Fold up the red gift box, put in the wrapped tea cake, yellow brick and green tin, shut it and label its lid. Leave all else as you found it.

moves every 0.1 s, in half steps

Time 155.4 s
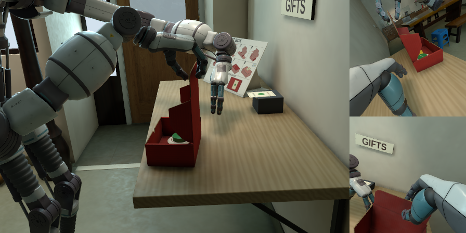C521 R508558491530591529595474482023t522535653i529580654m506577654e383569421 L534606549487599501512500599119t521522647i530373654m506373654e459528636

Rt500504500i500496500m500495500 L483524391501506504500t500491505i500508501m500506501e522516418
Rt500504500i500495500m500495500 L475524389501506504500t500490504i500505500m500505500e515516419
Rt500504500i500495500m500495500 L471528389501506504500t500489503i500504500m500505500e512518415
Rt500504500i500495500m500495500e499506508 L476524412501504504500t500489502i500504500e507514432
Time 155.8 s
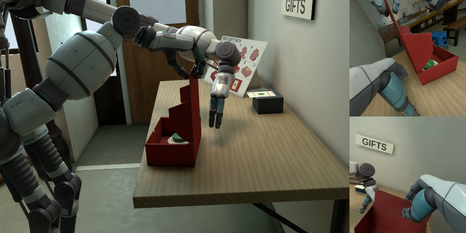C521 R508558491531591529595474482012t522540653i529574655m506571654e384569421 L529611526483598503516500599108t521510653i530382655m506381655e463532618

R502500500t500504500i500495500m500495500e498524530 L488510454t500491500i500504500m499505500
Rt500504500i500495500m500495500e497540552 L497502490t500497500
R499498504t499504500i500495500m500496500e495544562 Lt500497500m500502500
R499498504500500500500t499504500i500495500e497542566 Lt500499500
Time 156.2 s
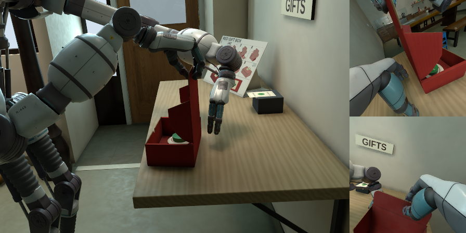C521 R508558491530591529595474483002t522545653i529568655m506566655e383575430 L528613520482598504517500599096t521502654i529386655m506386655e464532614

Rt500502499i500498499e499540568 Lt500493501i500504501m500502500
Rt501508497i500495497m501497498e500540571 Lt500499500i501500500m500500499
Rt502515495i500491496m501495497e500536573 Li501500500m500501500
R500498500t502517494i500489496m500494497e502532575 Lt500494500i500504500m500502500
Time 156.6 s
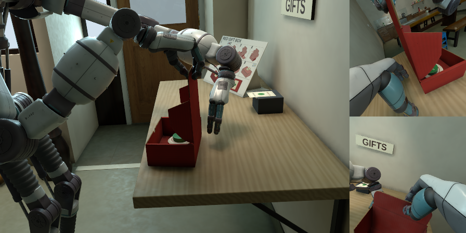C521 R508558491530591530595474483000t522546653i530566654m506564654e382583444 L528613520482598503517500599092t521499654i530387655m506386654e464533614

Re504528575 Lt500500499i500499499m500499500
Re505526577 Lt500498500i500501500m500501500
Re505524579 Lt500503499i500497499m500498500
R500498500e507518580 Li500498500
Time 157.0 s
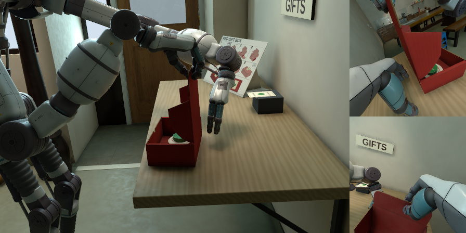C521 R508558491530591530595474483000t522547653i530566654m505564654e383589460 L528613520482598503517500599089t522497653i530388655m506387654e464533614

Re507514580
R498498502e504512575 L497502495
R490502503498502488500e469518532 L486508472
R477504505494502473500e426526484 L472514444500502502500
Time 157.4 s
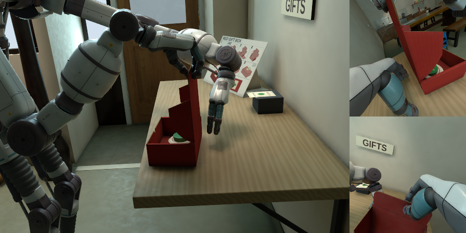C521 R508557491533590529594471483000t522547653i530565654m505564654e381592473 L527613519482598503517500599093t521498653i530386655m506386654e464533613

R467512502493500463500e399532472 L457520431
R465510503494498459500 L456512437
R467514505494500459500 L470508466
R470518510491500460500
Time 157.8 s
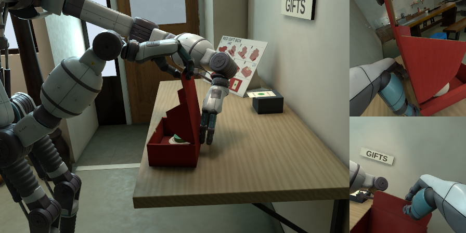C521 R502559491556579525583446484000t522547652i530566655m505564654e361598470 L519616507482598504518500598092t521498653i530386655m506386654e463536608

R475522509491500460500 L500502502
R479528507493498461500
R481534505493498461500
R483540508493500461500i499487495m501493497
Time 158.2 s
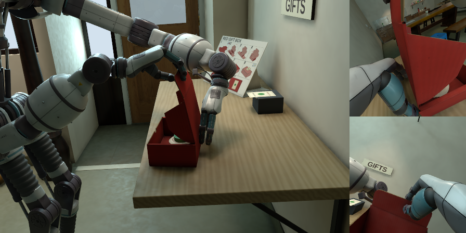C521 R497561492575562521565425488000t522549652i530568655m505565655e342601471 L519616507482598503518500598092t521498653i530386655m506386654e463536608

R487544508493500461500
R491548509493498461500
R497550508493498463500
R499550506493498463500 L502500498
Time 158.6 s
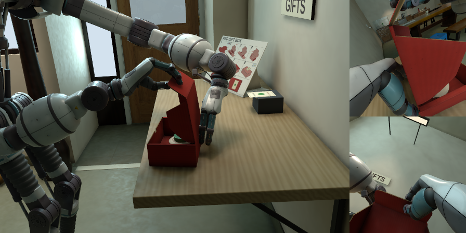C521 R494566492590540518542410492000t522550652i530567655m505567655e329601471 L519616507481598503518500598092t521498653i529386655m506386654e463536608

R503548508493498463500
R505548509493498463500i499489496m501492496
R509552507493498463500
R512552504493498463500
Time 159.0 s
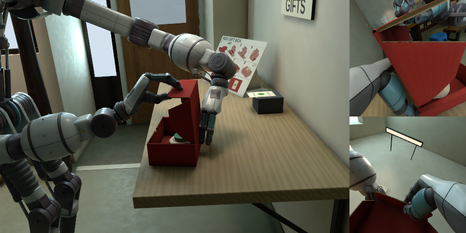C521 R494573493598515516516401497000t522548652i530566655m505568655e329600471 L519616507482598503518500598092t521498653i530386655m506386654e463536609

R512540504495498477500
R509522505499498492500 Li501499500
hold
Rt503517494i499491496
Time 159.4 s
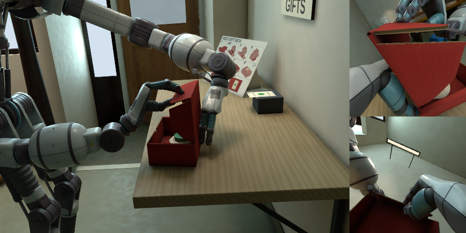C521 R495576492599503516503400500000t521547652i530566655m505569656e332601471 L519616507482598503518500598092t521498653i530386655m506386654e463536608

Rt502513496i500493497m501491497
R501504504503498508500t501505499i500497499m500497499 Li501499500
R499498504504498513500t500499500i501500500m500500499
R497492504504498517500i500501500m500501500 Li501498500
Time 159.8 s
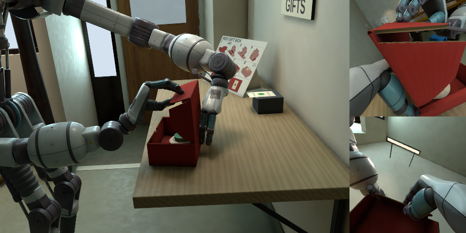C521 R495576492599505516505400499002t521546653i530567655m505570656e331601471 L519616507481598503518500598092t521498653i530386655m506386654e463536609

R497486504504498517500t500501500i500499500m500499500
R500480502505500523500t500501500i500499500m500499500
R500476500506500531500t500499500i500500499m500501500
R500472498507500537500t500494499i500505499m500505499
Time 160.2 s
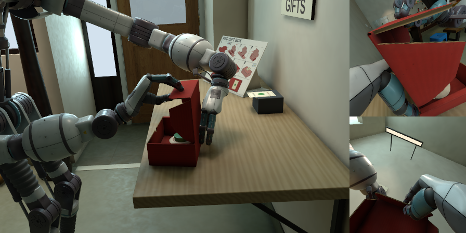C521 R495572493596521517522403496004t521546653i530568655m505571656e328601471 L519616507481598503518500598093t521498653i530385655m506386654e463536609

R498470498507500539500t501490500i499513500m501511499 Li500499499
R498468498507500539500t501488501i499516499m501512499
R496468497507502537500t500488501i499517498m501510499
R496468497507502537500t500488500i500511499m500508499 L496500501i499500500
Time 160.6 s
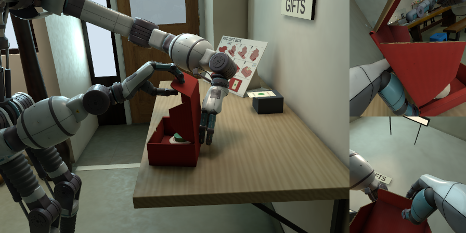C521 R494567493587545519547412491031t521533653i529586654m506584654e329601472 L519616507481598503518500598093t521498653i530385654m506386654e463536609

R496466501505504537500t500491500i500505501m500507500e537502511 L492502503
R489464505499508536500t500495500e542502516 L492502503
R482466510493516533500t500499500e545504524 Li501501501
R480468511489518533500e553504524
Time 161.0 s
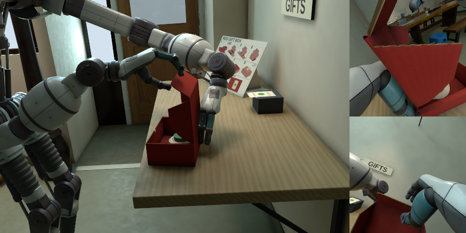C521 R492562494574565515567427488046t521525653i529591654m506591654e337601475 L518616507482598503518500598093t521498653i529385654m506386654e463536610

R484464512487518533500e572498508
R503456506493514535500e610488479 Li501502500
R527452498499508536500e646472450
R546452490503502539500e667458434
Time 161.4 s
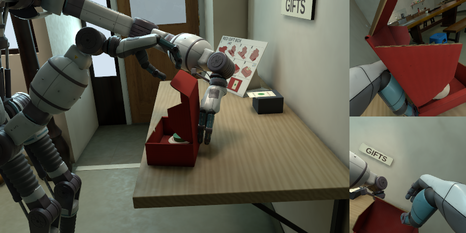C521 R492554496558581505581443484045t521525653i529591654m506591654e357599472 L518616507482598503518500598092t521498653i530386655m506386654e463536610

R552452489505500539500e669442435
R556474492507500539500e647432428
R560504492507500539500t500501500i501499500m500499500e620428422
R562530487507500539500t500502500e594438447 Li500499500
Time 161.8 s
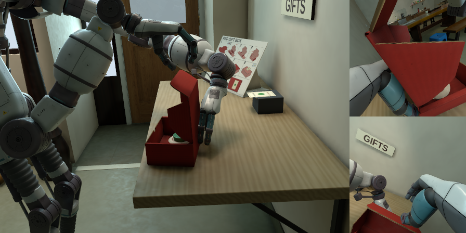C521 R501549494537593507592464483045t521525653i529591654m506591654e387587458 L518616507481598503518500598092t521498653i530387655m506386654e463536610

R565540485507500537500t501507499i500496499m500498499e577454484
R546532492505500525500t500501500i500498500m500498500
R520514499503498510500t500504500i500497500m500498500
Rt500498501i500501501m500500501
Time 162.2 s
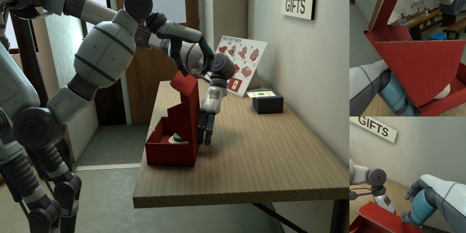C521 R510556492516598511597486482039t522529653i530588654m506589654e398580456 L518617507481598503518500598092t521498653i530386655m506386654e463536610

hold
R498502500i500501500
R492514503499502504500t500499500 L502498500500502500500
R479528507501502508500 L504496503
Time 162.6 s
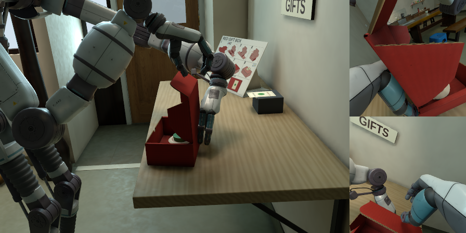C521 R509557492515598511597487482040t522528654i530588655m506589655e397580456 L518616507482598503518500598092t521498653i530386655m506386654e463536610

R470534510503502508500 L503494505500502500500
R468536510503502508500 L499496504500502500500
R471536508503502510500
R473540506501500510500
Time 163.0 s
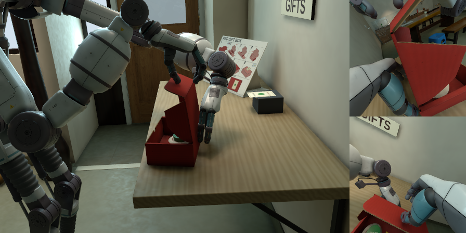C521 R503563494509599513598493480040t522528653i530588655m506589655e393583458 L518615508482598503519500598092t521498653i530386655m506386654e463535610

R477548505501500510500t500499500
R479550505501500506500
R473548506500500498500
R463546507498500488500
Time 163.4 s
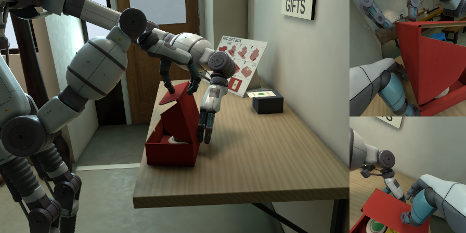C521 R498572495506599513598497480041t521528653i530588655m506589655e386587458 L518615508482598503519500598092t521498653i530386655m506386654e463535610

R456546508497500479500
R454546510495500477500
R456548508495500475500
R460548509495500475500t499500500
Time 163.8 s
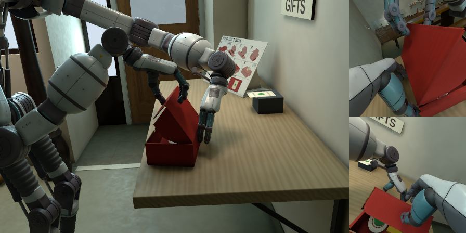C521 R489580497520597510596483480042t522527653i530588655m506589655e367594457 L518615508482598503519500598092t521498653i530386655m506386654e463535610

R473538506497500481500
hold
Rt499502500
hold
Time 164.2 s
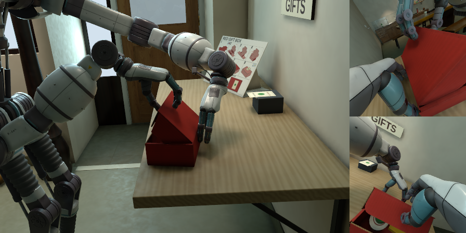C521 R486585498527596509595475481043t521526653i530588655m506589655e357596456 L518615508482598504519500598092t521498653i530386655m506386654e463535610

hold
Rt500503499
R502504498
R496514499497500490500
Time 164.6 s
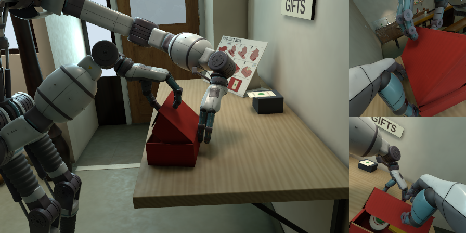C521 R486585498527596509595475481041t521527653i530588655m506589655e357596456 L518615508482598503519500598092t521498653i530386655m506386654e463535610

R488526500497500481500t500503500
R482536501495498475500
R482538501493498475500
R484540502495500477500 Li501500500
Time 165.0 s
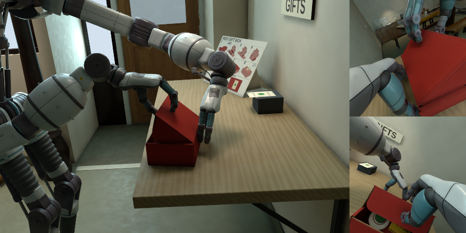C521 R483590498540591506591462482040t521528653i530588655m506589655e343597456 L518615508482598503519500598092t521498653i529386655m506386654e463535610

R485540504497500481500
R487538504498500488500 Li501500500
R487534504m500499499
R488530502501500506500t500501500
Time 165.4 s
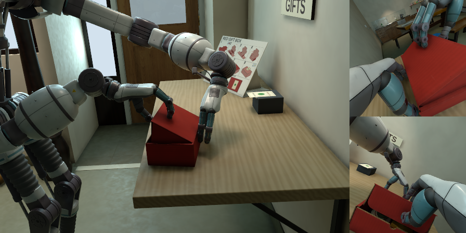C521 R480597498548588505587454483042t521527653i530588655m506590655e332598458 L518615508482598503519500598092t521498653i530386655m506386654e463535610

R488528502504500517500t501502500
R492518501504500515500t501503500m500499499
R496510501t501506500i500498500m500498500
Rt501507499i500496499m500497499
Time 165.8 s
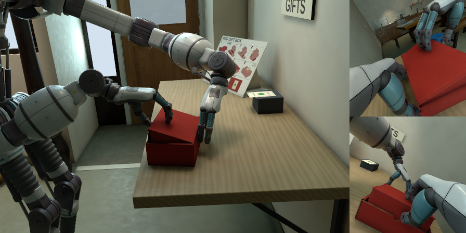C521 R478600499541591506590461482044t521527653i530588655m506592654e332598458 L518615508482598504519500598092t521498653i530386655m506386654e463535610

R500502500500500502500
hold
hold
R487510506496502499500i500499500e487502506
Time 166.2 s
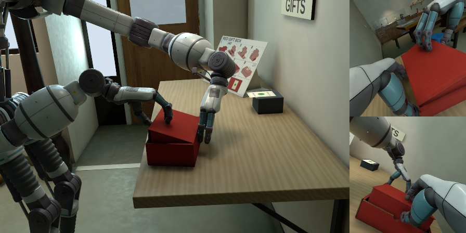C521 R477600499540591506590461482041t522528653i530586654m506593654e332598457 L518615508482598503519500598092t521498653i530386655m506386654e463535610

R476516511492504499500t500505499m500496500e475504517
R472522514492504503500e477504523
R478520511493504507500t499496501i500503501e489504519
R487526506498502514500m500496500
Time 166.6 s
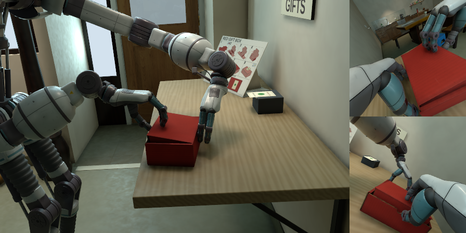C521 R473604501539592500591461482036t522532653i530586654m506591655e328598461 L518615508482598503519500598092t521498653i530386655m506386654e463535610

R494530503502502516500
R500522500502500512500t500498500m500496500
R498518500
R498512500
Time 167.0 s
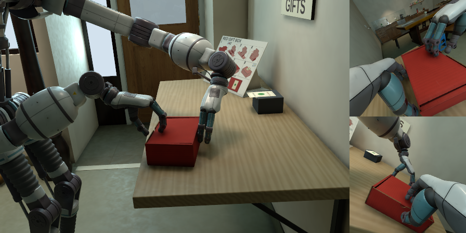C521 R472608501532595501593468482040t521528653i530588655m506589655e330599461 L518615508482598503519500598092t521498653i530386655m506386654e463535610

R500500500500500500500 L500500500
hold
Rm500497499
hold
